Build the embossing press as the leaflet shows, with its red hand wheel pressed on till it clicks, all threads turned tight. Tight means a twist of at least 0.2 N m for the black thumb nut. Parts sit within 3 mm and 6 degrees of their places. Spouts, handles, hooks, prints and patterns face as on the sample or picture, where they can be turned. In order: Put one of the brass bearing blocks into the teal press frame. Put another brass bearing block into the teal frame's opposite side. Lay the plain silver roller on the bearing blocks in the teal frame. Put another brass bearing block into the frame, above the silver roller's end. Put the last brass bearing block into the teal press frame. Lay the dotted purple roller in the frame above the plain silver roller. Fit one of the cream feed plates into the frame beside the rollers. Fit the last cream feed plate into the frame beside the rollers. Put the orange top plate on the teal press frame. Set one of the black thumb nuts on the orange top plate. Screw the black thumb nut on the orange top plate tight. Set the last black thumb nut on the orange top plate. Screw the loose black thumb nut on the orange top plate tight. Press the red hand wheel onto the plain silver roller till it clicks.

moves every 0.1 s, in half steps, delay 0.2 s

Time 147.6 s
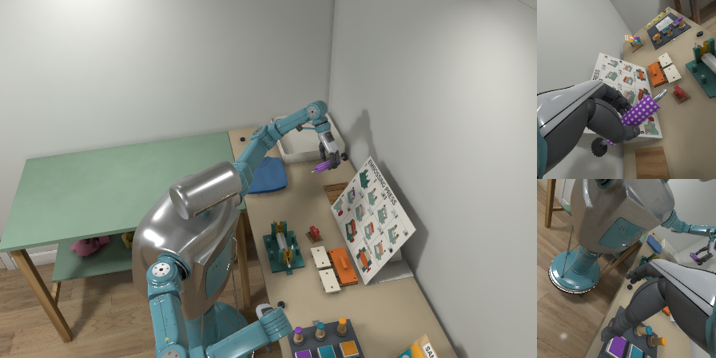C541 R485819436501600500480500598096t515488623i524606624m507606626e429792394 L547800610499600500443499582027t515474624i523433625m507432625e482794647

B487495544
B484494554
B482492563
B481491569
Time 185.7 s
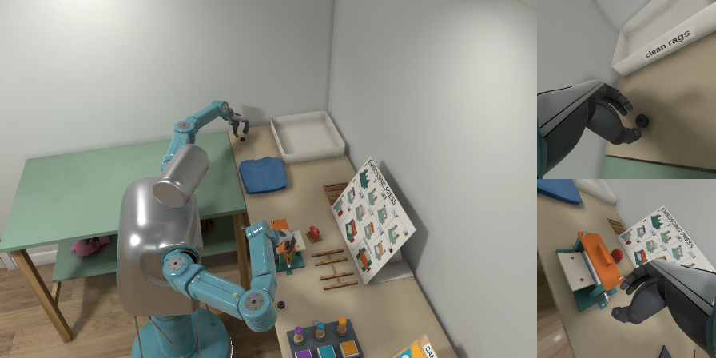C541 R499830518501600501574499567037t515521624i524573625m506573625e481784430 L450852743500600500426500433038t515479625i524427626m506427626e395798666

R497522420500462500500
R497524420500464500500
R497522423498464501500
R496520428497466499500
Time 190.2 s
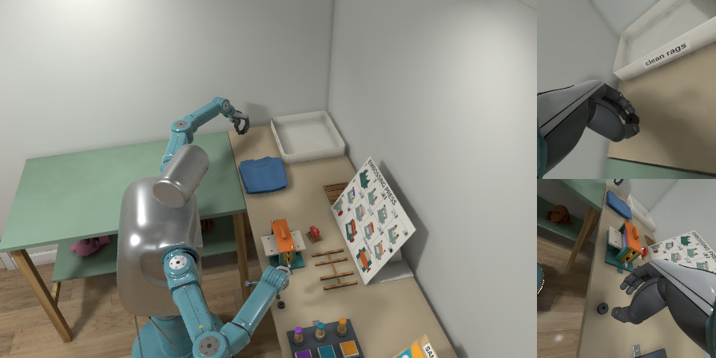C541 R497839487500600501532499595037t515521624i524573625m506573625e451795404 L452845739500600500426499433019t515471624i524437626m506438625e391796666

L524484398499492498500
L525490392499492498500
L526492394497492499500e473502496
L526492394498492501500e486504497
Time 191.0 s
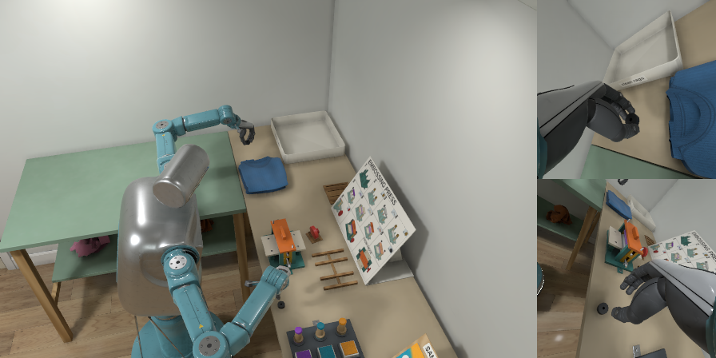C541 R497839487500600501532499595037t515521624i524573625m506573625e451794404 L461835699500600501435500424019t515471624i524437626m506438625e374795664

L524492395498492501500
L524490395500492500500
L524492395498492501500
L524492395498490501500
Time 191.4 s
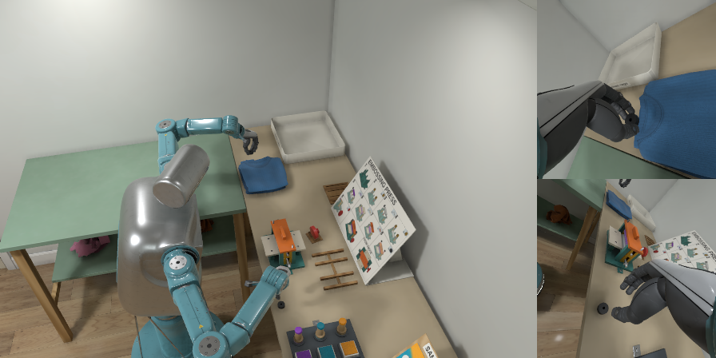C541 R497839487500600501532499595037t515521624i524573625m506573625e451795404 L466833676500600500440500420019t514471624i524438626m506438625e379794665

L524492395498490501500
L525490397500492500500
L525490397500492500500e601492493
L524490395497490499500
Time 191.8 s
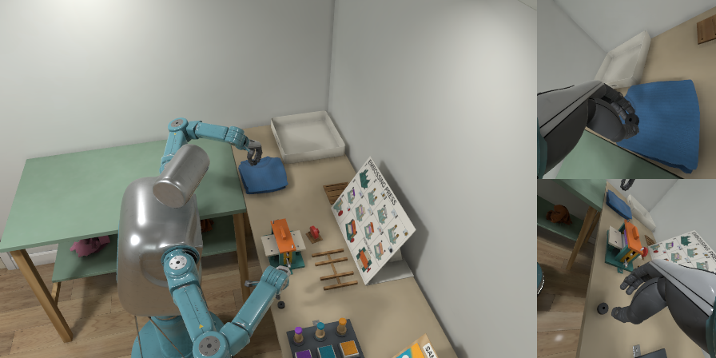C541 R497839487500600501532500595037t515521624i524573625m506573625e451795404 L471831654500600500445500416019t514471624i524438626m506438625e393795667

L524490395498490501500e614480473
L526492394498492501500e613466461
L524490395500492500500e605444452
L523490396500490500500e601434438
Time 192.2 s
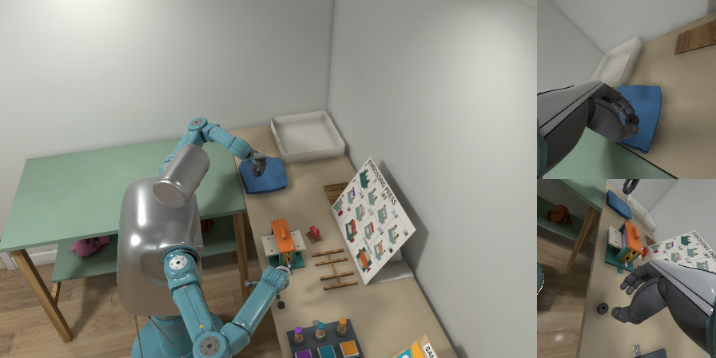C541 R497838487500600501532500595037t515521624i524573625m506573625e451795404 L476829632500600500451500413019t514471624i524438626m506438625e416792663

L524490395498490501500e592432429
L524490395498492501500e583428416
Re501500502 L524490395499492498500e571424408
L524490395499492498500e560424395
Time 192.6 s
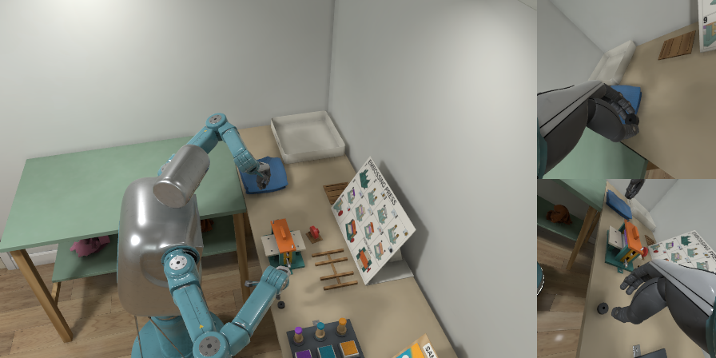C541 R497839487500600501532500595037t515521624i524573625m506573625e451795404 L481827609500600500457500410019t514471624i524438626m506438625e438779651

L524490395498492501500e549428389
L523490396498492501500t502486496e535430383
L521492402500492500500e522436385
L520494410499492498500e519462399
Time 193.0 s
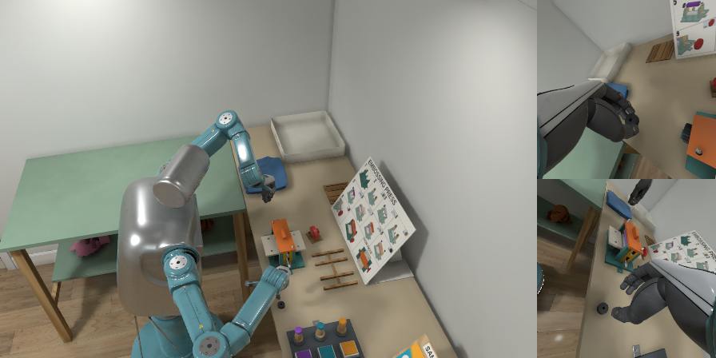C541 R497839487500600501532500595037t515521624i524573625m506573625e451795404 L487825587500600500463500407019t514471624i524438626m506438625e451763629

L516506434499494498500
L510518460
L503522483
L501518494
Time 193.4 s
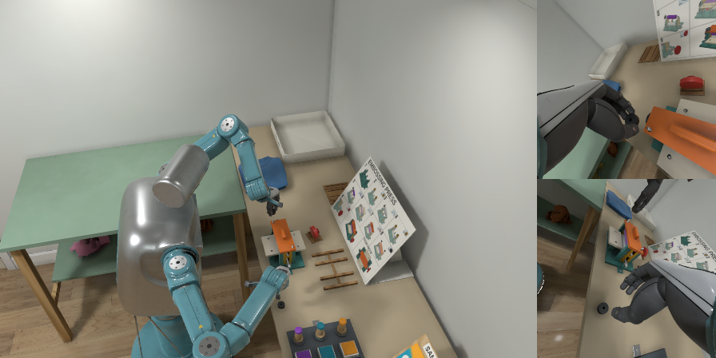C541 R497839486500600501532499595037t515521624i524573625m506573625e451794404 L491824568500600500468500405019t514471624i524438626m506438625e456755608

L500512500498500501500
L500508500
hold
hold
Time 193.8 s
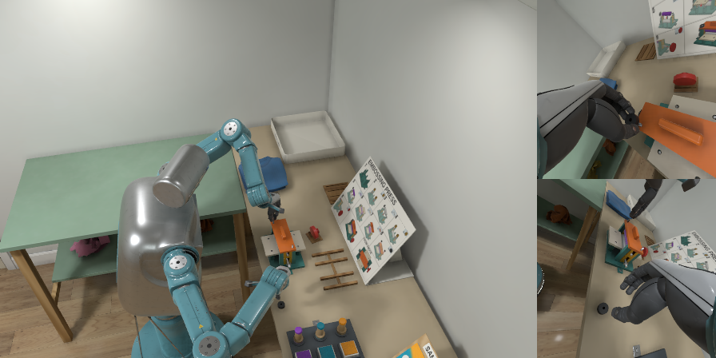C541 R497839487500600501532499595037t515521624i524573625m506573625e451794404 L491828566500600500469500405019t514471624i524438626m506438625e458758606

hold
L500504500
L502510499502500499500
L501512497
L499512498
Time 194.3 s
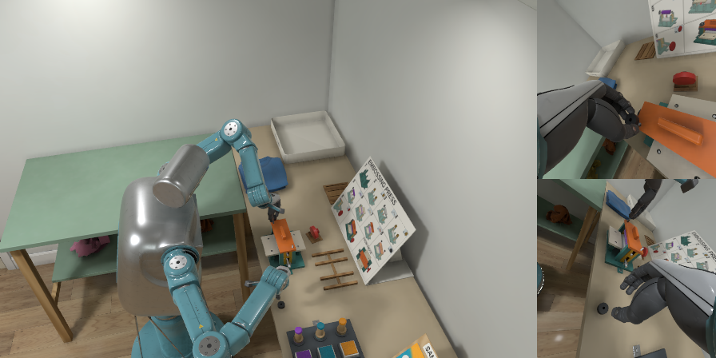C541 R497839487500600501532499595037t515521624i524573625m506573625e451794404 L491829566500600499469499405019t514471624i524438626m506438625e458758606

L500508500
L501506502
hold
hold
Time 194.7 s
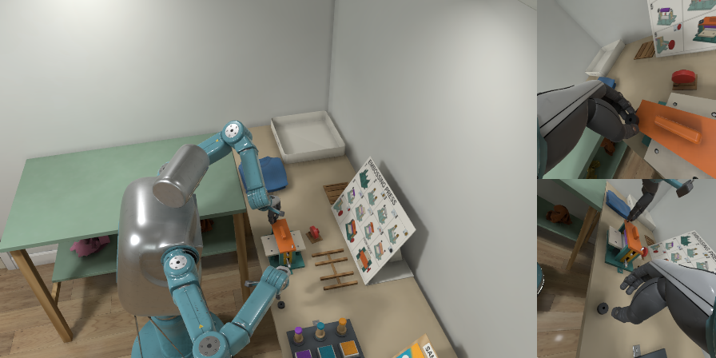C541 R497839487500600501532499595037t515521624i524573625m506573625e451794404 L491831566500600500469500405019t514471624i524438626m506438625e459759605

hold
L500502500
L500506500t503486496
L500508500
L500506500500508500500
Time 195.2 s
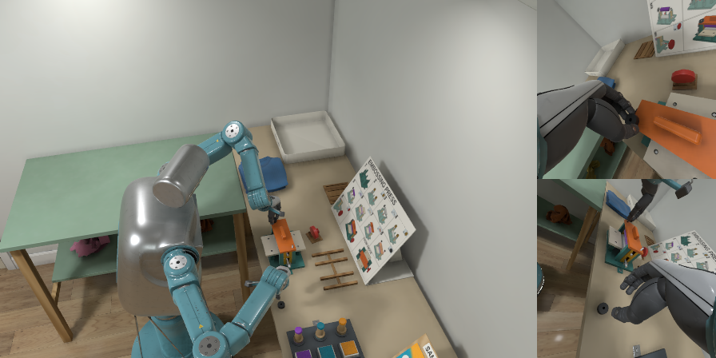C541 R497839487500600501532499595037t515521624i524573625m506573625e451794404 L492832566500600500469500405019t514471624i524438626m506438625e459759605

L500502500500544500500
L502502499500586500500e477486556
L502502499500606500500
L502502499500610500500
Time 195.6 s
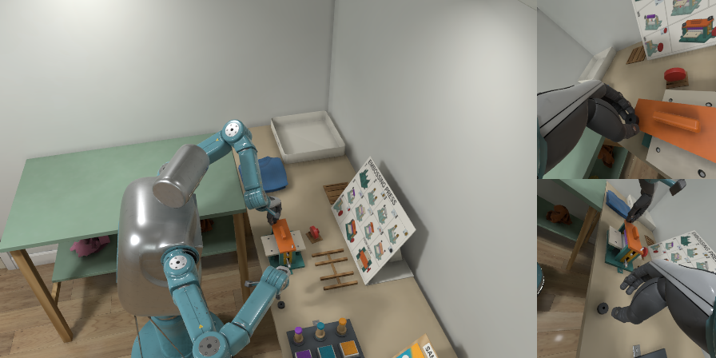C541 R497839487500600501532499595037t515521624i524573625m506573625e451794404 L491833566500600500449500414019t515471624i524438626m506438625e459760607

L502502499500610500500e458512600
L502500499500604500500
L499500498500566500500
hold
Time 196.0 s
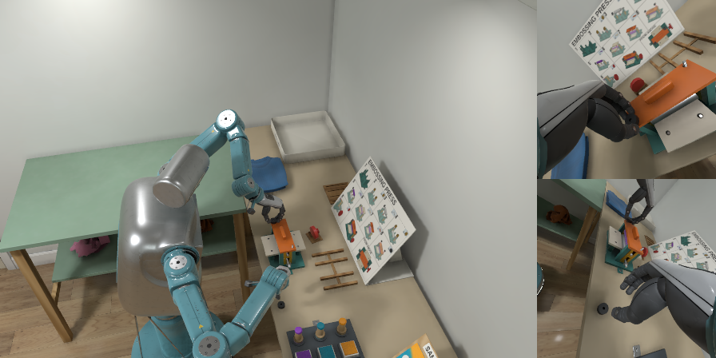C541 R497839487500600501532499595037t515521624i524573625m506573625e451795404 L491833566500600500403500477019t515472624i523438625m506438625e451760625

L501500497500504500500
hold
hold
Lt501489497i499507498m500503499
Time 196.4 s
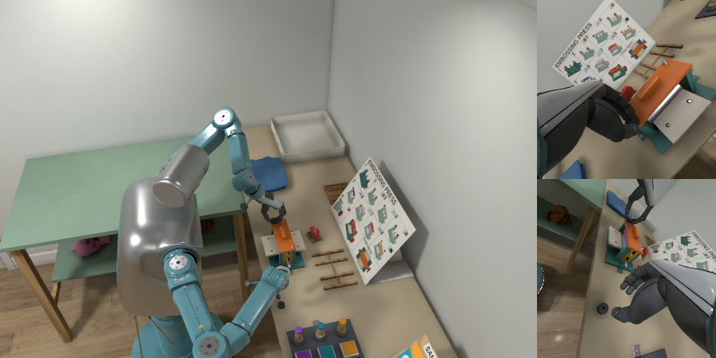C541 R497839487500600501532499595037t515521624i524573625m506573625e451795404 L491833566501600501400501497019t515472624i523438625m506438625e448762633

Lt500496500i500502500m500501500
Lt500501500i500499500m500499500
Lt500501500i500499500m500499500
L500502500t500502500i500498500m500498500
Lt501502500i500497500m500498500
Lt501505500i500493500m500493500
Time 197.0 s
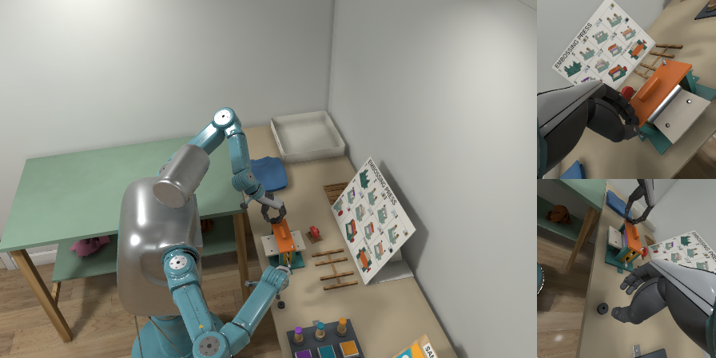C541 R497839487500600501532499595037t515521624i524573625m506573625e451795404 L491833566501600500400501498022t515473625i524437626m506437625e448762633

Lt500509500i500490500m500489500
Lt500506500
hold
hold
